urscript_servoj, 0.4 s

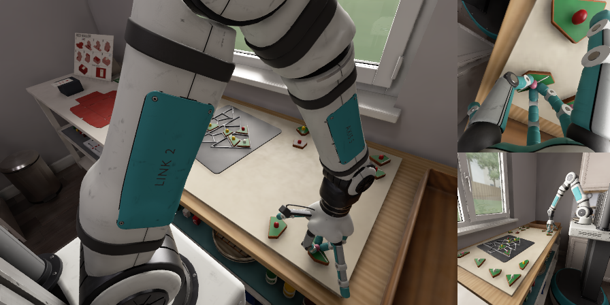R joints 24 21 130 0 33 -2, 399 -152 39, -7 3 -100, 93 -37 -8, 10, tips 0 -14 147, 110 -36 131, 8 10 146, -8 10 146, -111 -36 131. Torso joints 624. Base. Camera 44 -211 613, 56 53 -63, 64 -76 -7
servoj([0.4207, 0.3651, 2.2772, -0.0022, 0.5747, -0.0374])
rq_move(238)
set_thumb([0.000, -0.014, 0.147])
set_index([0.110, -0.036, 0.131])
set_middle([0.008, 0.010, 0.146])
set_ring([-0.008, 0.010, 0.146])
set_little([-0.111, -0.036, 0.131])
set_torso([0.624])
set_base([0.000, 0.000, 0.0000])

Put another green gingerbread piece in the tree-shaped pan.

servoj([0.4031, 0.3362, 2.2795, -0.0040, 0.6032, -0.0400])
rq_move(255)
set_thumb([0.000, -0.010, 0.145])
set_index([0.103, -0.034, 0.137])
set_middle([0.007, 0.009, 0.145])
set_ring([-0.007, 0.009, 0.146])
set_little([-0.108, -0.035, 0.134])
set_base([0.000, 0.000, -0.0001])
